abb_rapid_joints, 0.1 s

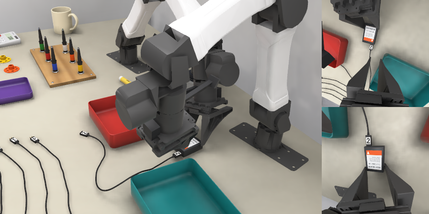R joints 79 39 79 47 93 -107, 207 188 20, 11 25 -96, 12 -96 -24, 48. L joints 7 11 104 73 77 4, 293 231 83, -17 -20 -96, 2 98 -21, 24. Camera 728 663 557, -55 -64 -54, -77 64 3
T_ROB_R: MoveAbsJ [79.1,38.9,78.9,46.8,93.5,-107.5], vmax, fine, tool0;
T_ROB_R: g_MoveTo 47.8;
T_ROB_L: MoveAbsJ [6.9,11.2,104.1,73.3,77.3,3.7], vmax, fine, tool0;
T_ROB_L: g_MoveTo 24.4;

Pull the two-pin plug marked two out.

T_ROB_R: MoveAbsJ [79.1,38.9,78.9,46.8,93.5,-107.4], vmax, fine, tool0;
T_ROB_R: g_MoveTo 44.2;
T_ROB_L: MoveAbsJ [7.5,11.4,104.1,73.0,77.4,3.9], vmax, fine, tool0;
